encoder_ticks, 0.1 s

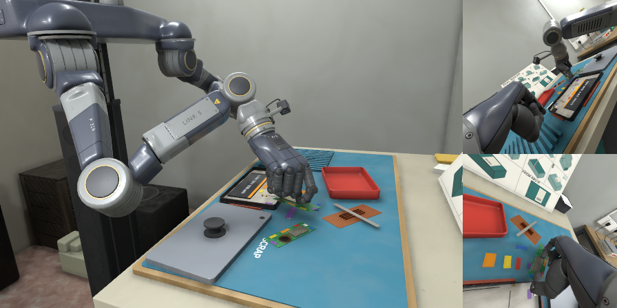R joints 26 45 -60 97 5 -100 61, 545 -157 871, 3 -2 -100, 89 -46 4, 18, tips 17 24 107, 17 68 108, 6 46 63, -10 43 56, -22 42 51. L joints 85 64 -124 133 -14 -25 65, 404 87 925, 50 -35 -79, -64 45 -61, 0, tips 21 -44 80, 17 -47 124, 6 -44 75, -10 -40 66, -22 -39 60. Torso joints 527. Base. Camera 683 -716 1140, -40 87 -28, 91 40 -5
2347,2564,1368,3151,2108,906,2746,18,17,24,107,17,68,108,6,46,63,-10,43,56,-22,42,51,3020,2775,632,3565,1890,1765,2792,0,21,-44,80,17,-47,124,6,-44,75,-10,-40,66,-22,-39,60,527,0,0,2048

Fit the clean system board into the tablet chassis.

2218,2584,1396,3095,2049,774,2929,3,17,37,102,19,55,102,6,46,63,-11,43,56,-21,42,51,3022,2773,630,3564,1888,1767,2791,0,21,-45,80,17,-48,125,6,-44,75,-10,-41,67,-22,-39,60,528,0,0,2048
